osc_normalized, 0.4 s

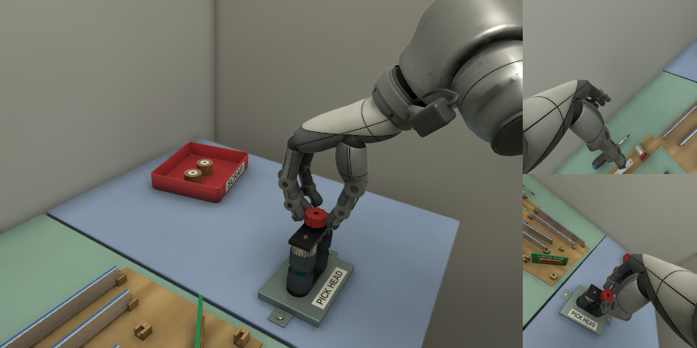R 507 -264 962, 0 0 -100, 98 19 0, 22, tips 15 31 134, 25 70 136, 7 69 136, -11 64 132. L 649 183 1101, 0 0 -100, -100 0 0, 104, tips 9 10 133, 25 -112 135, 6 -113 135, -11 -113 131. Base. Camera 302 77 1220, 58 -67 -48, -74 -67 5

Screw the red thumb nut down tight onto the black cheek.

[0.031, 0.082, -0.006, 0.002, 0.001, 0.014, 0.35, -0.008, -0.049, 0.005, 0.001, 0.042, 0.001, 0.000, 0.054, 0.001, 0.000, 0.058, 0.000, 0.000, 0.000, 0.000, 0.000, 0.000, 0.000, -1.00, 0.000, 0.000, 0.000, 0.000, 0.000, 0.000, 0.000, 0.000, 0.000, 0.000, 0.000, 0.000, 0.000, 0.000, 0.000]
